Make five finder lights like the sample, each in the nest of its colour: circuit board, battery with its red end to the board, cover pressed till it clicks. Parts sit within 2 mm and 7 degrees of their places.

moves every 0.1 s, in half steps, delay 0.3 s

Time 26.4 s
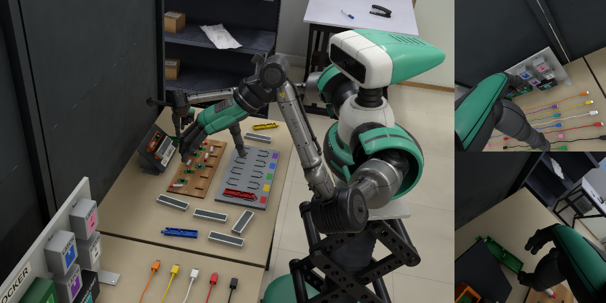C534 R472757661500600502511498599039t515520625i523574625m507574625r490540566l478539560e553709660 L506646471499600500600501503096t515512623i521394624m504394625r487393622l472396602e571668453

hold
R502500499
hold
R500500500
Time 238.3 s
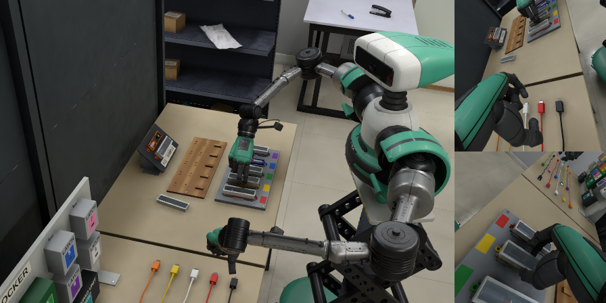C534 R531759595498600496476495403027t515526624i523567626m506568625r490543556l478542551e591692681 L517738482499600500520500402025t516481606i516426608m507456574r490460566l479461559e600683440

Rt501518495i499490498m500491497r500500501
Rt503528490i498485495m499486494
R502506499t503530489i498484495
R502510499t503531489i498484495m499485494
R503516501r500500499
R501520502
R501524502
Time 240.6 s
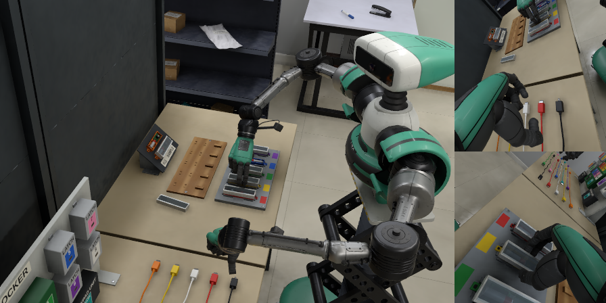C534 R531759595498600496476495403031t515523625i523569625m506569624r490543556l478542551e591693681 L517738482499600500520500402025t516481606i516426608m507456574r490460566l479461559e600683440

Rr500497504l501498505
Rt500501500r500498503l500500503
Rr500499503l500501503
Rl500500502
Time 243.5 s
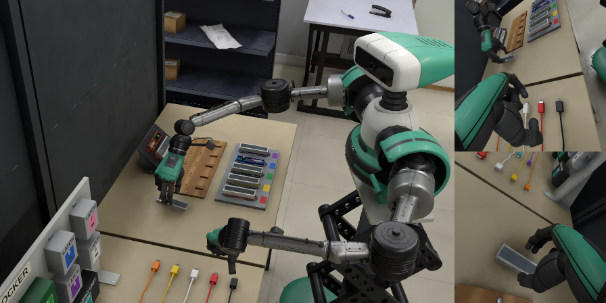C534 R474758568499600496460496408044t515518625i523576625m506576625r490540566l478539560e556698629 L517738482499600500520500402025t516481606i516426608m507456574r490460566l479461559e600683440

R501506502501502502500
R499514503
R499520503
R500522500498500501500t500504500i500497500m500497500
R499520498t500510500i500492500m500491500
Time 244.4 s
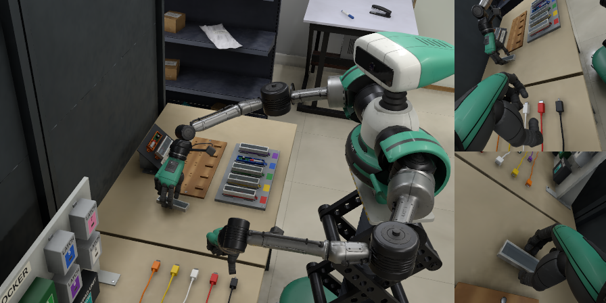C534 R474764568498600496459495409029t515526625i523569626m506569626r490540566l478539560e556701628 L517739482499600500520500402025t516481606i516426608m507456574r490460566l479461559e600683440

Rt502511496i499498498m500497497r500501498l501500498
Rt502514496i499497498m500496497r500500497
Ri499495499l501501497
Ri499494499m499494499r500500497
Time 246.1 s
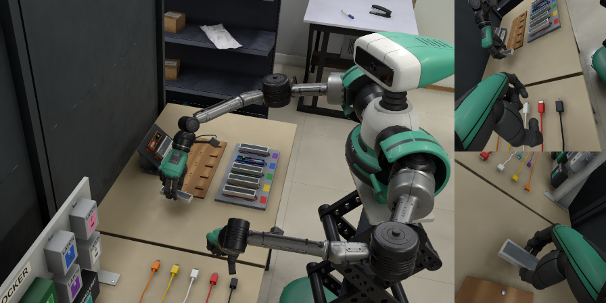C534 R477756572497600496460495408027t515527624i523568626m506568625r490541557l478542551e557697636 L517739482499600500520500402025t516481606i516426608m507456574r490460566l479461559e600683440

R580498572499494498500
R580498572501492497500
R578500573501492497500
R578498573
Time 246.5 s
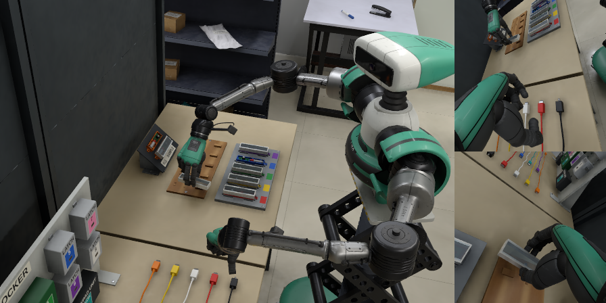C534 R492753585496600496464495407027t515527624i523568626m506568625r490542556l478542551e566694657 L517738482499600500520500402025t516481606i516426608m507456574r490460566l479461559e600683440

R578500573499494498500
R578498573499492498500
R578500573
R578500573499494498500
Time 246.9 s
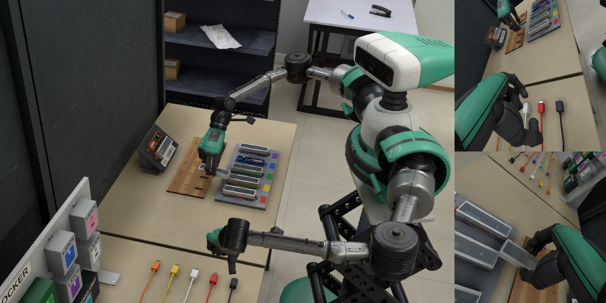C534 R508753600497600496467495406027t515527624i523568626m506568625r490542556l478542551e579693673 L517739482499600500520500402025t516481606i516426608m507456574r490460566l479461559e600683440

R576500572500494500500
R570500566502494499500
R562502558501494497500t500511497r500501500
R551504548499494498500
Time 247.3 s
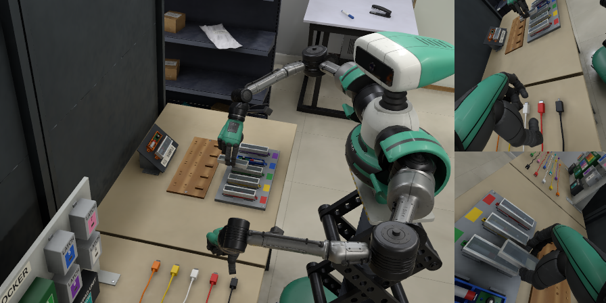C534 R524753614497600496471495404027t515527624i523568626m506568625r490542556l478542551e596691684 L517739482499600500520500402025t516481606i516426608m507456574r490460566l479461559e600683440

R540508536
R525512523
R512514512
hold
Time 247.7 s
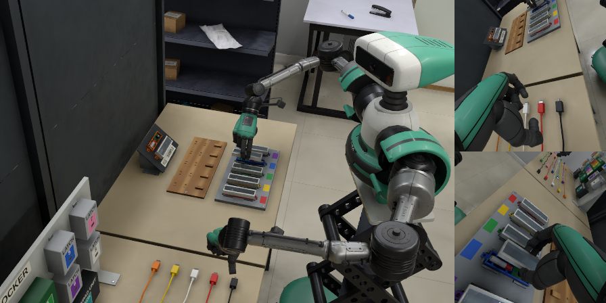C534 R536753626497600496475495403027t514526624i523568626m506568625r490543556l478542551e611687689 L517738482499600500520500402025t516481606i516426608m507456574r490460566l479461559e600683440

R500504500502498499500
hold
hold
R500502500497500499500
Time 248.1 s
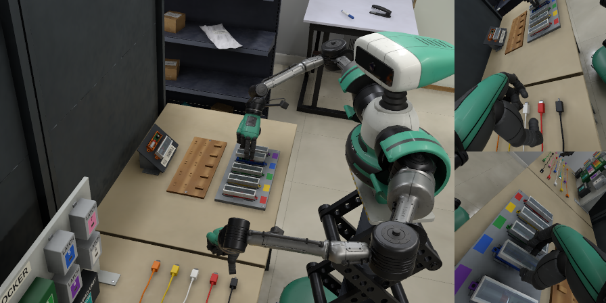C534 R538756628497600496476495403027t514526624i523568626m506568625r490543556l478542551e614686690 L517738482499600500520500402025t516481606i516426608m507456574r490460566l479461559e600683440

R501504497
R501508497497500499500
R501510497
R502510499499500498500
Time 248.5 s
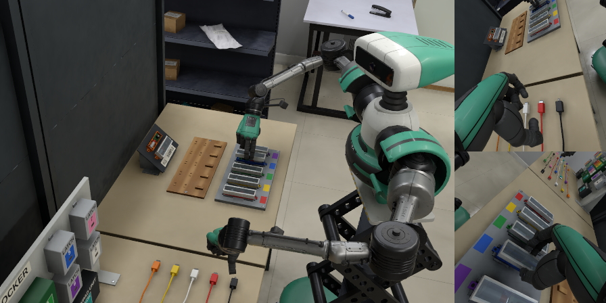C534 R538756628498600495476495403027t514526624i523568626m506568625r490543556l478542551e614687690 L517738482499600500520500402025t516481606i516426608m507456574r490460566l479461559e600683440

R500508500
R500506500
R500506500
hold
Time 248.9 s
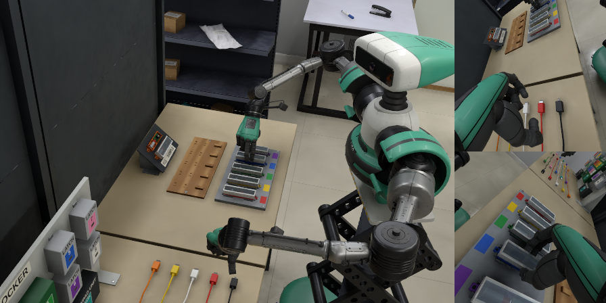C534 R538758627498600494476494403027t514526624i523568626m506568625r490543556l478542551e613687690 L517738482499600500520500402025t516481606i516426608m507456574r490460566l479461559e600683440

R500502500
hold
hold
Rt502515497i500493498m500493498
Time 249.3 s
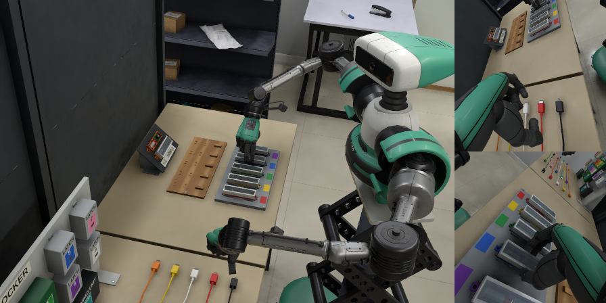C534 R538759627499600494476494403027t514526624i523568626m506568625r490543556l478542551e613687690 L517738482499600500520500402025t516481606i516426608m507456574r490460566l479461559e600683440

Rt503524492i499488496m499488495l501500501
R500504500t503530489i499485495m499485494
R500510500t503530489i498485495
R501514502t503530489l500500499
R503520501
R501524502
R500526500
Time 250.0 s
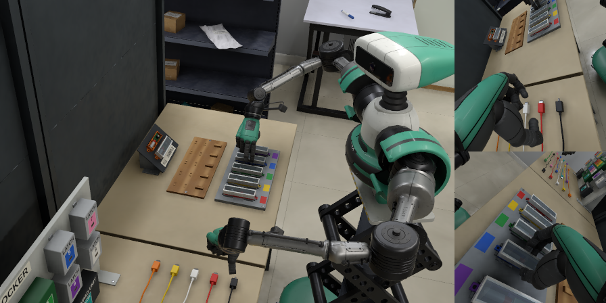C534 R538759627498600494476494403025t514527624i524567625m506567625r490543556l479542552e613688690 L517738482499600500520500402025t516481606i516426608m507456574r490460566l479461559e600683440

R501528502
R501526502
R501518502
R501508502
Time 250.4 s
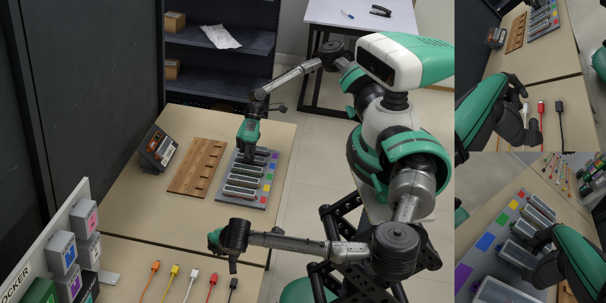C534 R538760627498600494476494403025t514527624i523566625m506567624r490543556l478542551e612688690 L518738482499600500520500402025t516481606i516426608m507456574r490460566l479461559e600683440

R501500502
R501494502t503524492i499489497m500489496
R501494502t501508498i500496499m500496499
R500494500t500499500i500501500m500500499
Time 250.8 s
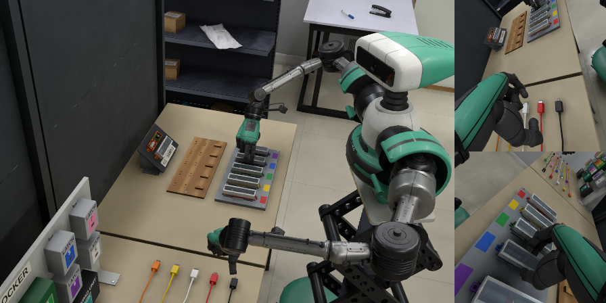C534 R538760627498600495476494403025t514527624i523566625m506567624r490543556l478542551e613688690 L518739482499600500520500402025t516481606i516426608m507456574r490460566l479461559e600683440

Rt500499500m500501500
Rt500499500i500502500m500502500
Rt500499500i500502500m500502500
Rt500497500i500504500m500504500
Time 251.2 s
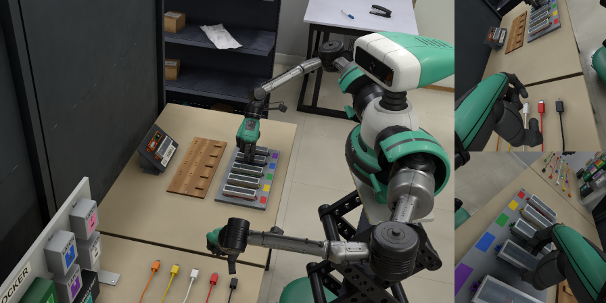C534 R538759627499600495476494403027t514525624i524567625m506567625r490543556l478542551e613688690 L517738482499600500520500402025t516481606i516426608m507456574r490460566l479461559e600683440

hold
Rt500497500i500501500m500502500r500499502l500499501
Ri500501500r500500504l501498505
Rt501499500m500501500r500499505l500499504
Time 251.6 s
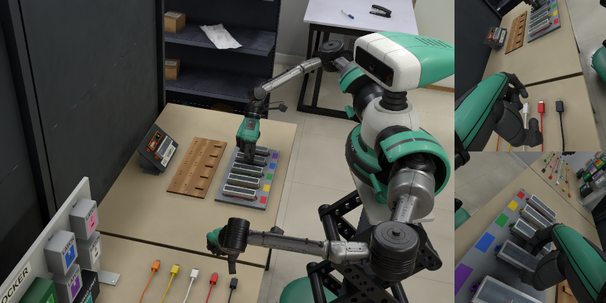C534 R538759627499600495476494403032t514523624i524570625m506570624r490543556l478542551e613687690 L517738482499600500520500402025t516481606i516426608m507456574r490460566l479461559e600683440

Rr500499503l501498504
Rr500497504l500499505
Ri500501500r500498504
hold
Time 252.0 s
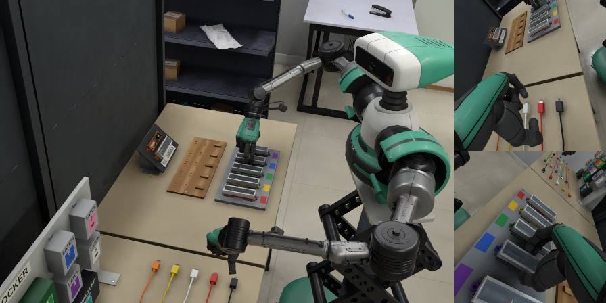C534 R538759627499600495476494403037t514521624i524572625m506572625r490542560l479540554e613687690 L517738482499600500520500402025t516481606i516426608m507456574r490460566l479461559e600683440

R500498500r500500502
R500490500
R496482502
R484472499
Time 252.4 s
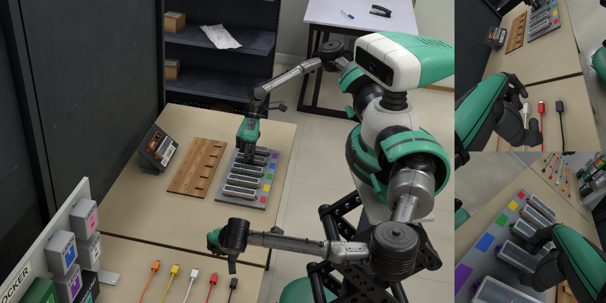C534 R538759627499600494476494403038t515520624i524573625m506573625r490540565l478539559e613687690 L517738482499600500520500402025t516481606i516426608m507456574r490460566l479461559e600683440

R467466496503500501500t500497500i500503500m500504500
R450460494t500491500i500509500m500509500
R437456493504500500500t500487500i500513500m500513500e449498487
R431454492
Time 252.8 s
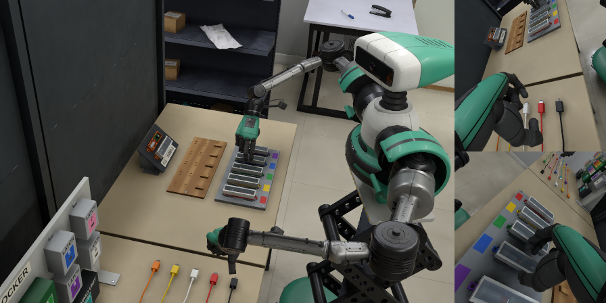C534 R536755627498600495476494403038t515520624i524573625m506573625r490540565l478539559e611687689 L517738482499600500520500402025t516481606i516426608m507456574r490460566l479461559e600683440

R428452491504500500500
R437460491504500500500
R447466493504500500500
R462476496
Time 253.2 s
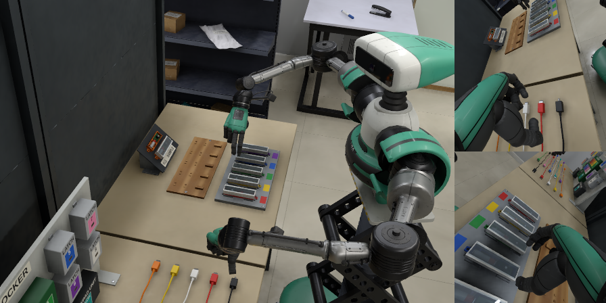C534 R525747626498600497476496403061t515509624i524585625m506585625r490540565l478539559e603687687 L517739482499600500520500402025t516481606i516426608m507456574r490460566l479461559e600683440

R474482497
R486488498
hold
hold
